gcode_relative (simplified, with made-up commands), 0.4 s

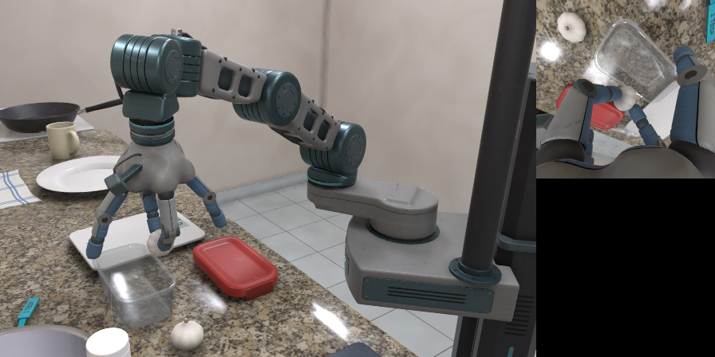R 452 375 110, 7 -11 -99, 63 -76 13, 22, tips 0 -21 156, 97 0 156, 0 20 155, -98 0 155. Camera 161 985 452, 18 -92 -36, -98 -20 0

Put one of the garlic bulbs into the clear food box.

G91 G1 X34.4 Y21.2 Z-8.0 A-6.1 B-6.1 C5.6 S7.4
